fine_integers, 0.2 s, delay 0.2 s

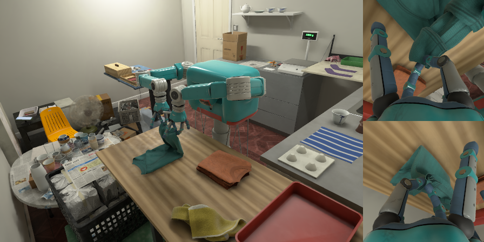R 431 -34 158, 7 10 -99, 0 100 10, 1, tips 0 -5 123, 84 0 118, 0 9 122, -75 0 122. L 434 97 158, 8 -10 -99, 0 -99 10, 1, tips 0 8 123, 82 0 119, 0 -7 124, -75 0 122. Base. Camera 1027 943 760, -53 -71 -46, -78 62 -7
43138,-3424,15842,5,30643,1513,120,0,-518,12298,8434,0,11798,0,943,12235,-7524,0,12160,43373,9704,15850,30384,67,1194,147,0,814,12266,8196,0,11936,0,-673,12435,-7494,0,12189,0,0,0

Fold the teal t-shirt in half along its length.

46724,-3400,14642,-76,30538,2025,0,0,2113,10071,8505,0,11727,0,-2657,8983,-7489,0,12175,47010,9770,14685,30257,72,1288,0,0,-1928,10139,8179,0,11947,0,3125,8609,-7503,0,12181,-1,-1,-1
